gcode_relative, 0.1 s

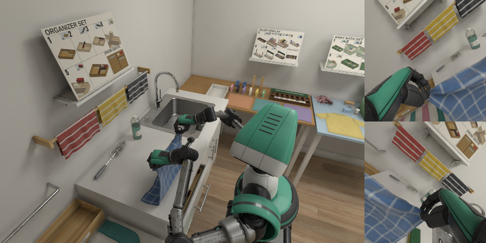R 494 -135 416, 32 -1 -95, 95 -1 32, 0, tips 16 43 122, 23 56 124, 6 54 124, -10 43 56, -22 42 51. L 501 138 421, 32 0 -95, -95 0 -32, 0, tips 16 -43 122, 23 -55 124, 6 -53 123, -11 -43 56, -22 -42 51. Base. Camera 153 718 1164, 29 -75 -59, -93 -36 1

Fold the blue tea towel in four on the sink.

T1 G91 G1 X-6.9 Y0.8 Z-6.7 A0.2 B0.8 C0.0 S0.0
T2 G91 G1 X-6.9 Y0.8 Z-7.0 A0.0 B0.7 C0.0 S0.0
